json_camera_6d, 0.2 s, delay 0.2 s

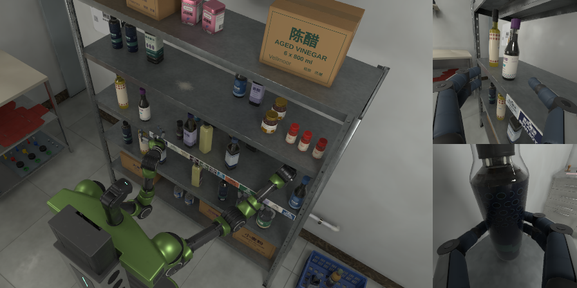R 536 113 1827, 92 8 37, 19 74 -65, 53, tips 0 -35 144, 12 35 146, -12 35 146. L -369 -77 1898, -42 -70 58, 90 -27 33, 81, tips 0 50 146, 12 -49 146, -12 -48 147. Base. Camera 2442, 8 -67 -74
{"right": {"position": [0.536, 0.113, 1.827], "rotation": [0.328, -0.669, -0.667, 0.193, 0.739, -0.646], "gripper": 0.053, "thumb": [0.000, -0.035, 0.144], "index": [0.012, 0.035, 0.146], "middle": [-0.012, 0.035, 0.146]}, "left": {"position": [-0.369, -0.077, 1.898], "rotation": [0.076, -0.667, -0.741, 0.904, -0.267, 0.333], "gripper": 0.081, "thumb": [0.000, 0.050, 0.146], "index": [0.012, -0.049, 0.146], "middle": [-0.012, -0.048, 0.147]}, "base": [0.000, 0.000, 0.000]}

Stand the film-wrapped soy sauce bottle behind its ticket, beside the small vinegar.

{"right": {"position": [0.536, 0.107, 1.820], "rotation": [0.324, -0.669, -0.669, 0.193, 0.739, -0.645], "gripper": 0.038, "thumb": [0.000, -0.007, 0.137], "index": [0.012, 0.011, 0.140], "middle": [-0.012, 0.012, 0.141]}, "left": {"position": [-0.369, -0.077, 1.898], "rotation": [0.075, -0.667, -0.741, 0.904, -0.268, 0.333], "gripper": 0.081, "thumb": [0.000, 0.050, 0.145], "index": [0.012, -0.049, 0.146], "middle": [-0.012, -0.049, 0.146]}, "base": [0.000, 0.000, 0.000]}
